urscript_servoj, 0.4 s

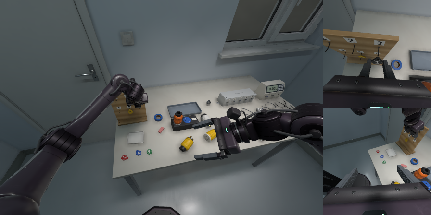R joints 9 66 3 136 -71 20 -122, 363 -124 307, 11 79 -61, 99 -10 5, 110. L joints 56 23 -45 77 -77 -64 -57, 669 154 201, 56 13 -82, 23 -97 0, 31. Torso joints 785. Camera 137 1 699, 71 2 -71, 2 -100 0
servoj([0.1494, 1.1520, 0.0568, 2.3674, -1.2311, 0.3541, -2.1261]) # right
rq_move(0) # right
servoj([0.9856, 0.4015, -0.7777, 1.3523, -1.3363, -1.1170, -0.9927]) # left
rq_move(184) # left
set_torso([0.785])

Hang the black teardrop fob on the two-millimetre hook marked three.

servoj([0.9876, 0.4099, -0.7871, 1.3432, -1.2990, -1.0943, -1.0275]) # left
rq_move(195) # left
